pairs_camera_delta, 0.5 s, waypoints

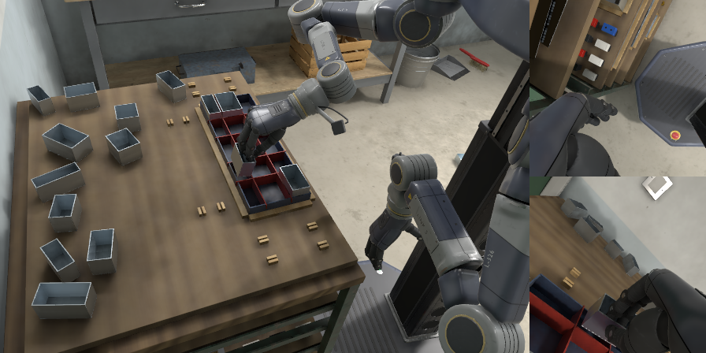R -30 -50 908, -44 66 61, -83 -3 -56, 0, tips 15 39 124, 23 51 125, 6 51 125, -10 43 56, -22 42 51. L 311 164 943, 58 65 48, 81 -42 -42, 96, tips 15 12 123, 21 -106 124, 4 -106 125, -13 -107 122, -28 -104 102. Base. Camera 1576, 6 -71 -70

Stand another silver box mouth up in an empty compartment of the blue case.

R: position x=+1 y=+10 z=+7 rotation rx=-1.1 ry=+2.4 rz=-3.2 thumb thumb_x=+2 thumb_y=+12 thumb_z=-4 index index_x=-1 index_y=-6 index_z=-3 middle middle_x=+0 middle_y=-6 middle_z=-3 ring ring_x=+0 ring_y=+0 ring_z=+0 little little_x=+1 little_y=+0 little_z=+0 | L: position x=+0 y=+0 z=+0 | base forward=+0 left=+0 turn_left=+0.0
